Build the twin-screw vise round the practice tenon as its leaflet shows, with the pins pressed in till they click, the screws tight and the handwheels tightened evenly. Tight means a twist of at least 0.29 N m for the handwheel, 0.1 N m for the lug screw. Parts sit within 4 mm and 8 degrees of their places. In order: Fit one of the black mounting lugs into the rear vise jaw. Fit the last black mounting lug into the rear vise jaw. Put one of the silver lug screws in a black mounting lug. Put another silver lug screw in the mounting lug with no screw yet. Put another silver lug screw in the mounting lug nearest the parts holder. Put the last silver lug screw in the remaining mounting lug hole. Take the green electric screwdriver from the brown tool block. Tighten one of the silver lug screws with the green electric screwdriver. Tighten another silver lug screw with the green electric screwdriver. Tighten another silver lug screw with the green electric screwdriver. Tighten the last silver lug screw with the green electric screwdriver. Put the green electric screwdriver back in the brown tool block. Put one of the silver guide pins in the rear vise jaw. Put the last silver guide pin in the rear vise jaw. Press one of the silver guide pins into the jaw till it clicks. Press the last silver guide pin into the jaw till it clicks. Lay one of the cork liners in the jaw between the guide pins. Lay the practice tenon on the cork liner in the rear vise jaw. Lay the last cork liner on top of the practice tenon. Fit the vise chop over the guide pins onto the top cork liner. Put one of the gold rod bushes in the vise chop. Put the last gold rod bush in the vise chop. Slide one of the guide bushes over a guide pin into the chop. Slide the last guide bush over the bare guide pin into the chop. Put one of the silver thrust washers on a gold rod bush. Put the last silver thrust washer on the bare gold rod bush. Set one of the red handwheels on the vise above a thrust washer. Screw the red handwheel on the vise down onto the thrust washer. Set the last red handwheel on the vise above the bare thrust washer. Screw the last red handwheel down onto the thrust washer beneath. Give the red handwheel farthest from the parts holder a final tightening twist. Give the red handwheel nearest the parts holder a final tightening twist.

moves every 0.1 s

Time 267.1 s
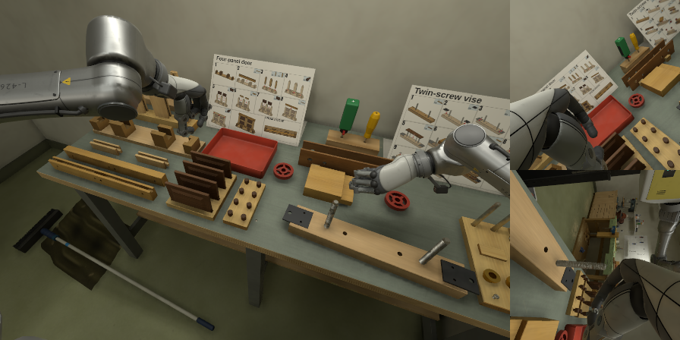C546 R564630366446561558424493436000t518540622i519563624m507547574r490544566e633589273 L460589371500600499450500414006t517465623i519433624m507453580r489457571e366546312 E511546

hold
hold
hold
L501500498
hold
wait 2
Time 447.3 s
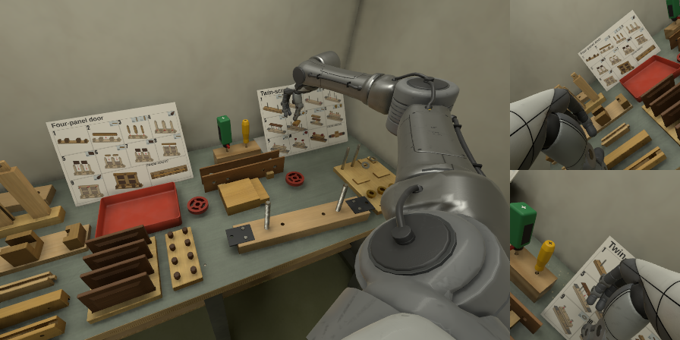C540 R530613466500600499449501586027t515529634i526572636m507573635r489544572e576555363 L366590290500600500536500407008t517467623i518432623m506453580r489457571e351551180 E459540

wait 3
R499498498
hold
hold
R500498498
hold
B497499495
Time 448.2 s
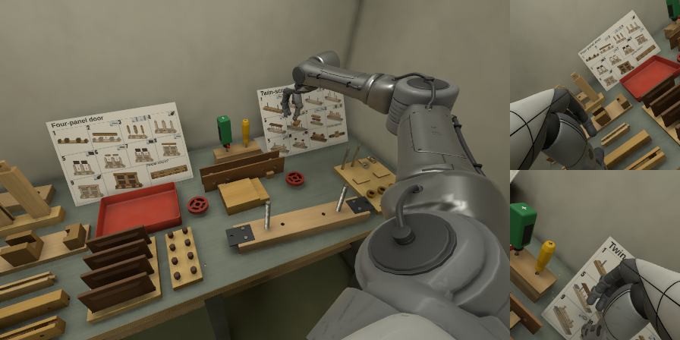C540 R530613466500600499449501586027t515529634i526572636m507573635r489544572e576555363 L366590290500600500536500407008t517467623i518432623m506453580r489457571e352551180 E459540

B487495481
B474490463
B465487450
B464487448
B469489456
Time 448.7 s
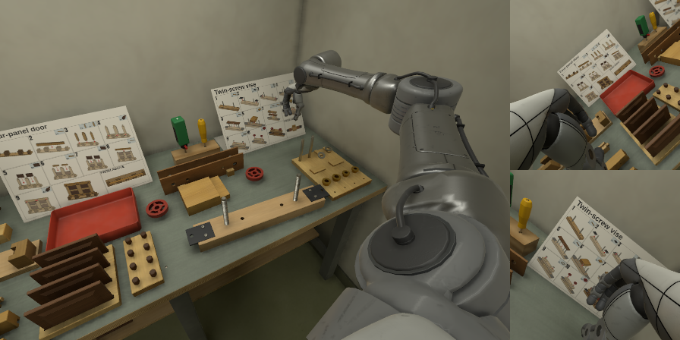C540 R530613465500600499449500586027t515529634i526572636m507573635r489544572e571555364 L366589290500600500536500407008t517467623i518432623m506453580r489457571e349551178 E459540

B482493473
hold
hold
hold
hold
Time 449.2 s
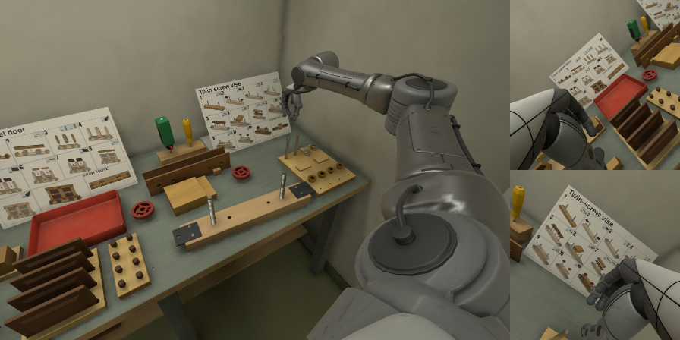C541 R530613465501600499449501586027t515529634i526572636m507573635r489544572e577555363 L366591290501600500536499407008t517467623i518432623m506453580r489457571e353551179 E459540

hold
hold
hold
hold
hold
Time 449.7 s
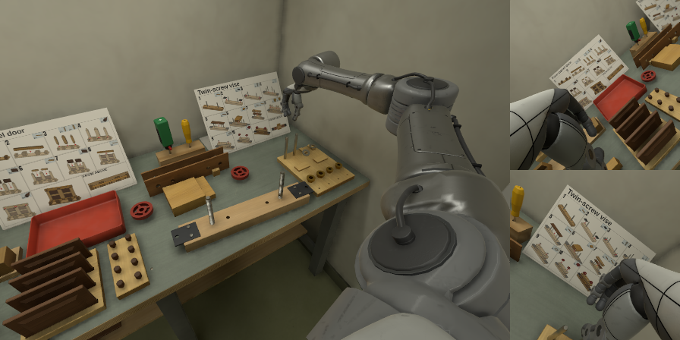C540 R530613466500600499449501586027t515529634i526572636m507573635r489544572e576555363 L365591290500600500536500407008t517467623i518432623m506453580r489457571e351551180 E459540

hold
R502507497
R501517496
R500526495
R500527496501500500500
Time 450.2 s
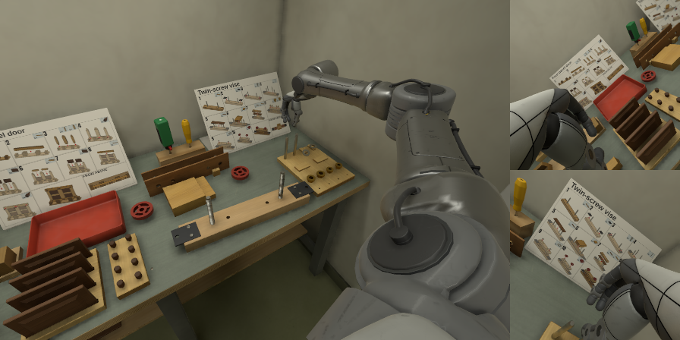C540 R530619465500600499449501586027t515529634i526572636m507573635r489544572e576558363 L366590290500600500536500407008t517467623i518432623m506453580r489457571e351551180 E459540

R500524496
R501517496
R500509497
R500502498
hold
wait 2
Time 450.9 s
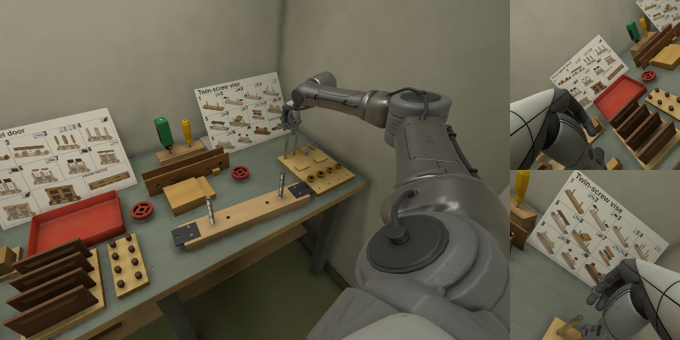C540 R530627464500600500449500586027t515529634i526572636m507573635r489544572e576562362 L366590290500600500536500407008t517467623i518432623m506453580r489457571e352551180 E459540

hold
R501498498
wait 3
R498506499500499500500
R497513500
R496519501
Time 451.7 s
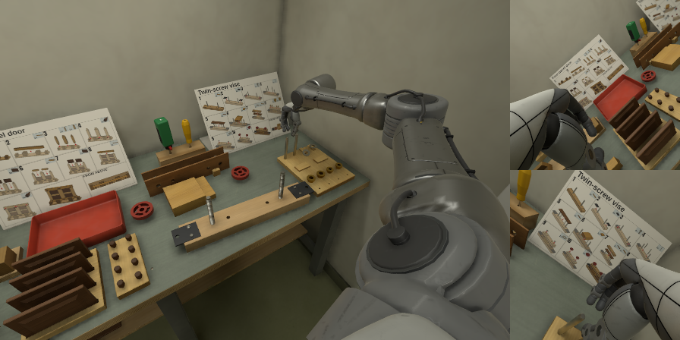C540 R530630464500600500448500585027t515529634i526572636m507573635r489544572e575563363 L366590290500600500536500407008t517467623i518432623m506453580r489457571e351551180 E459540

R497519501501499500500
R497520500
R499518499
R499516498
R500512498
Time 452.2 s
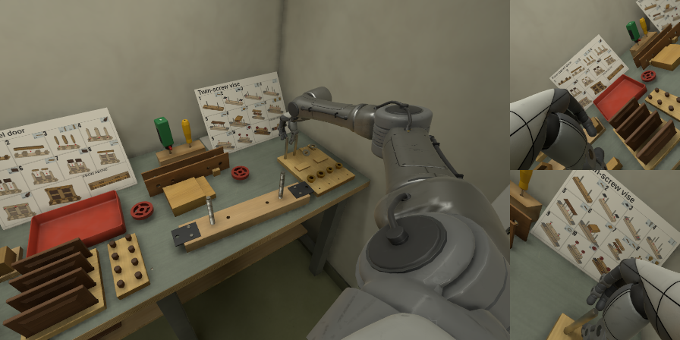C540 R529640465500600500447500585027t515529634i526572636m507573635r489544572e572569363 L366590290500600500536500407008t517467623i518432623m506453580r489457571e352551180 E459540

R500506498
R500501498
hold
hold
Rt500502501i500496500m500497501
Rt501503501i500494500m500496501
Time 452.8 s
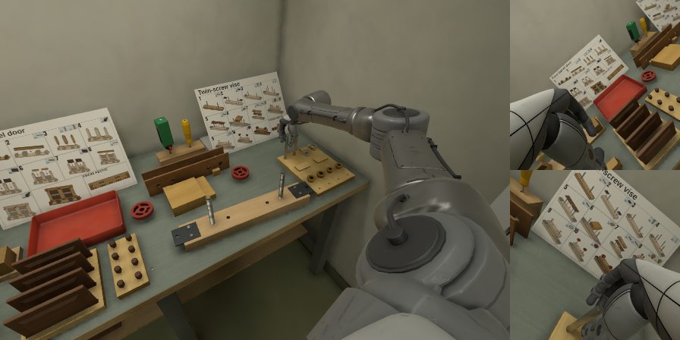C540 R529642465500600500447500585025t515530634i526570636m507572635r489544572e571571363 L366590290500600500536500407008t517467623i518432623m506453580r489457571e352551180 E459540

Rt501504500i500494499m500495500
Rt501505500i500494500m500494500
Rt501505500i500495500m500494500
Ri500495500m500495500
Rt501505500i500494500m500494500
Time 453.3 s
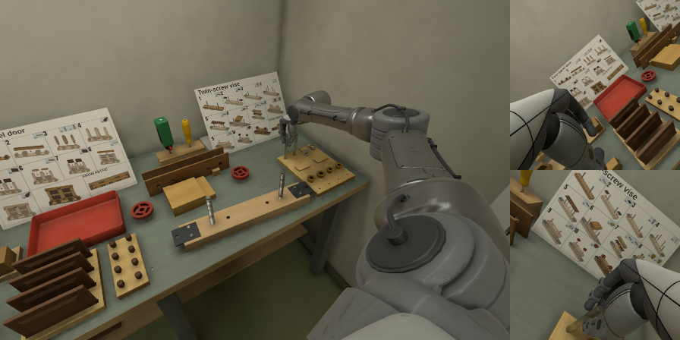C540 R529642465500600500447500585009t516536634i526562635m507563636r489544572e571571363 L366590290500600500536500407008t517467623i518432623m506453580r489457571e352551180 E459540

Rt501505500i500494500m500494500
Rt501505500i500494500m500494500
Rt500502499i500497499m500499499
Rt501506498i499496498m500498498r500500498
Rt501508497r500500497
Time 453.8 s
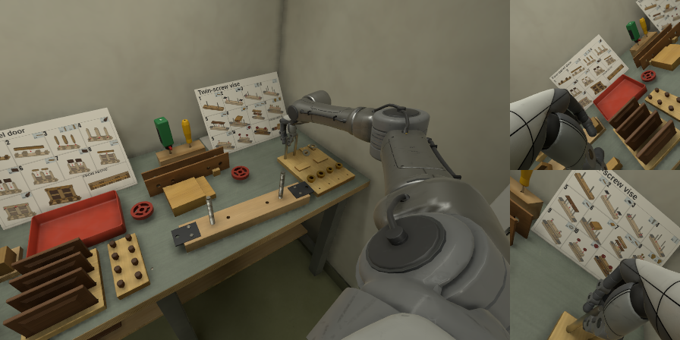C540 R529642465500600500447500585004t516538635i526558636m507559635r489544571e571571363 L366590290500600500536500407008t517467623i518432623m506453580r489457571e352551180 E459540

Rt501507498r500500497
Rt501507498i499496499m500497499r500500497
Rt500506498r500500497
Rr500500497
Rm500498499r500501497
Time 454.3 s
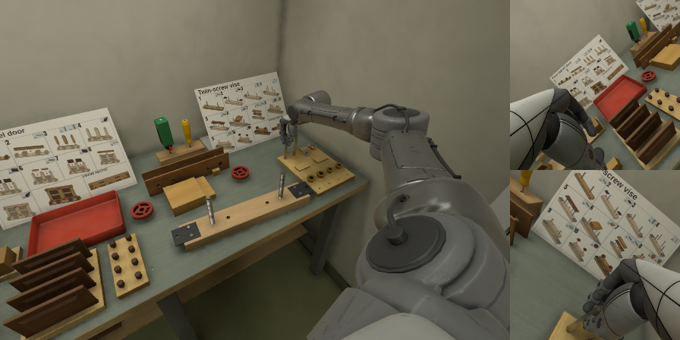C540 R529643465500600500447500585003t517539634i526558636m507558635r489544566e571571363 L366590290500600500536500407008t517467623i518432623m506453580r489457571e352551180 E459540

R500494499
R500487499
R500480498
R500477497e502487502
R500472498
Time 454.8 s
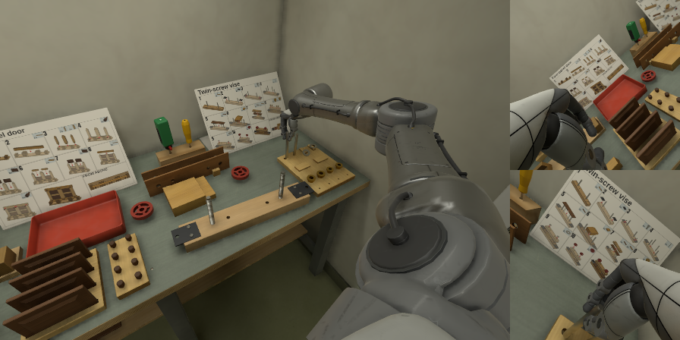C540 R529635465500600501447500585003t517539634i526558636m507559635r489545564e573567363 L366590290500600500536500407008t517467623i518432623m506453580r489457571e352551180 E459540

R500465499i498495498
R500458498t501507498m500497499r500501499
R500450498t501508498r500501498
R501445497t501508498
R499442497t501508498
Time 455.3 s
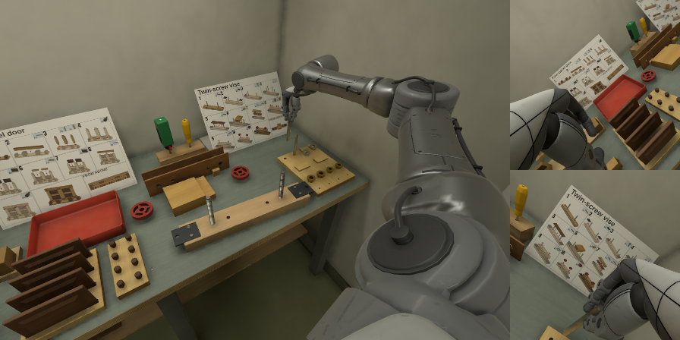C540 R529612465500600501447499585003t517539634i526558636m507559635r489546563e577556362 L366590290500600500536500407008t517467623i518432623m506453580r489457571e352551180 E459540

R498450493499496500500t501508498
R496465487500490500500
R494480481500485500500
R494489478500482500500e506491497
R493493477499481500500
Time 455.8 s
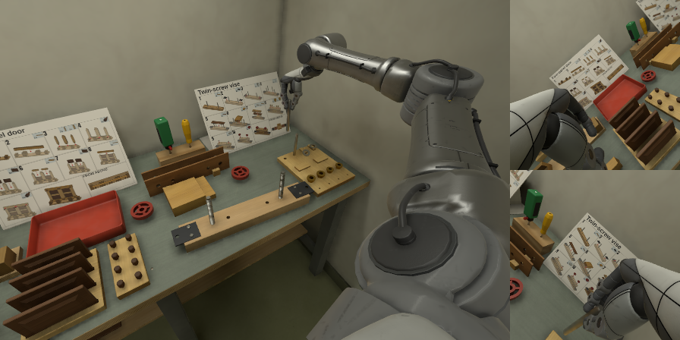C540 R526599458500600501430500572003t517539634i526559636m507559635r489546562e580549360 L366590290500600500536500407008t517467623i518432623m506453580r489457571e351551180 E459540

R493494476499480500500
R492496475499480501500
R492495476500480501500
R493495476500481500500
R492495475499480500500
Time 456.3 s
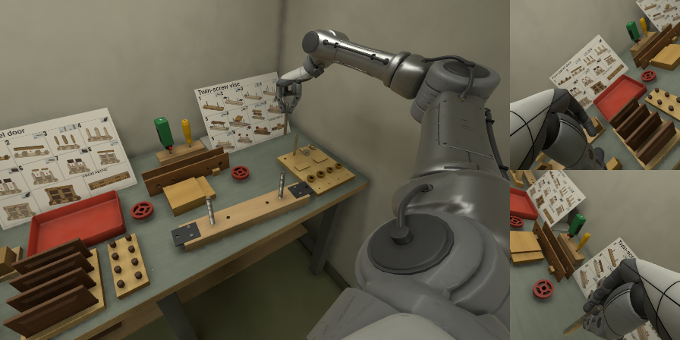C540 R522597446500600501410500544003t517539634i526559636m507559635r489546562e584547358 L366590290500600500536500407008t517467623i518432623m506453580r489457571e351551180 E459540

R492495475499480500500
R492495476499480500500
R492495476499481500500
R492496475499481500500
R493496475499480500500
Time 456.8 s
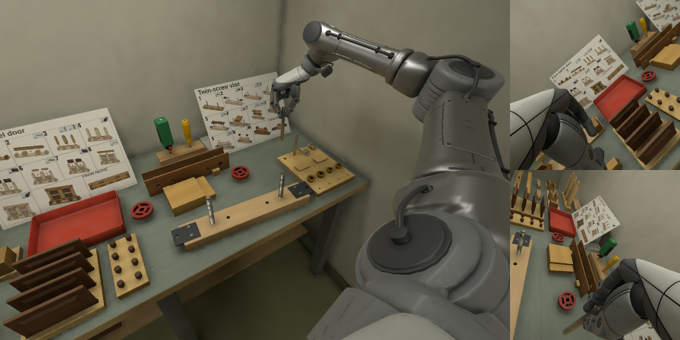C540 R519595435500600501401500511003t517539634i526559636m507559635r489546562e585546358 L366591290500600500536500407008t517467623i518432623m506453580r489457571e352551180 E459540

R493496476500480500500
R492496476500480501500
R492496475499480500500
R492497475499480500500e493500504
R491497476499481500500
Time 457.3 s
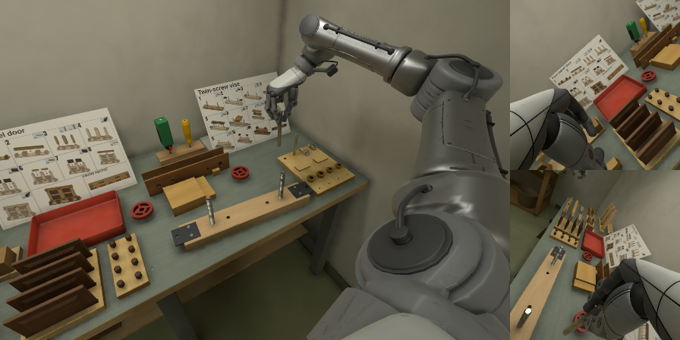C540 R515594423500600501403500476003t517539634i526559636m507559635r489546562e584546358 L366590290500600500536500407008t517467623i518432623m506453580r489457571e351551180 E459540

R492498476499481500500
R492498476499480500500
R492499476500480500500
R491499476500480500500
R492499476499481500500
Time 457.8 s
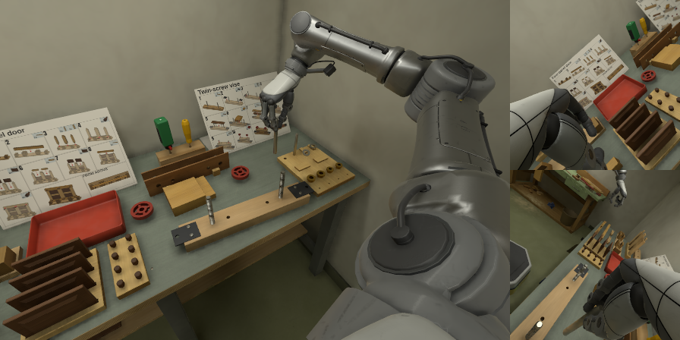C540 R511593412499600501417500445003t517539634i526559636m507559635r489546562e582547359 L366590290500600500536500407008t517467623i518432623m506453580r489457571e352551180 E459540

R492499475499481500500
R492500476500481500500
R493502478500480499500
R494505480499481499500
R494510481499483500500
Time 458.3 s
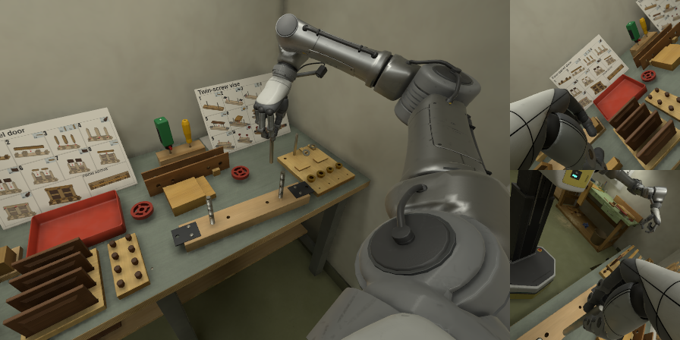C540 R507595401500600500439500420003t517539634i526559636m507559635r489546562e579550361 L366590290500600500536500407008t517467623i518432623m506453580r489457571e352551180 E459540

R494522484499487500500
R497538489e498516502
R499547493e498517501
R500546497
R500539498
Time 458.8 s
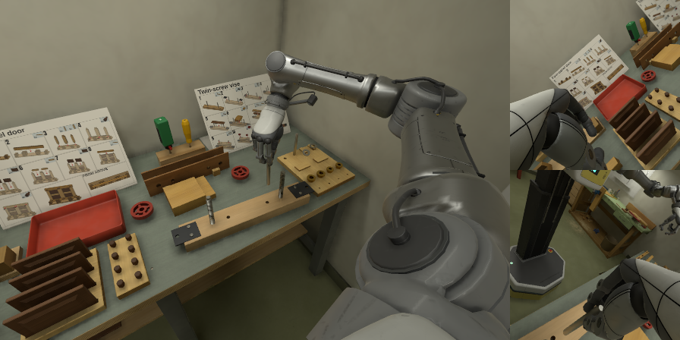C540 R506613398500600499446499416003t517539634i526559636m507559635r489546562e578557362 L366590290500600500536500407008t517467623i518432623m506453580r489457571e352551180 E459540

R500533498
R500526498
R500519499
R500512499
hold
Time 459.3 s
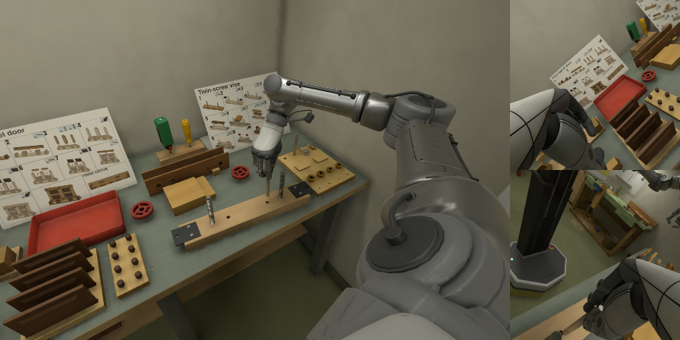C540 R506627397500600499446499416003t517539634i526559636m507559635r489546562e577563362 L366590290500600500536500407008t517467623i518432623m506453580r489457571e352551180 E459540

hold
R500498498501500500500
hold
hold
R501503499
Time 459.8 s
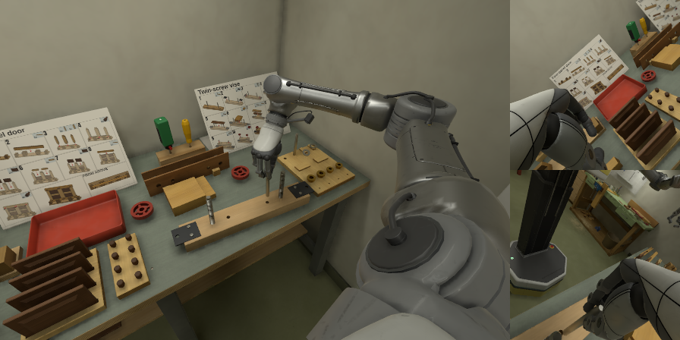C540 R506627397500600500446500416003t517539634i526559636m507559635r489546562e578563362 L366590290500600500536500407008t517467623i518432623m506453580r489457571e352551180 E459540

R501508498499500500500
R501511497
R500509497499500500500
R500505497
hold
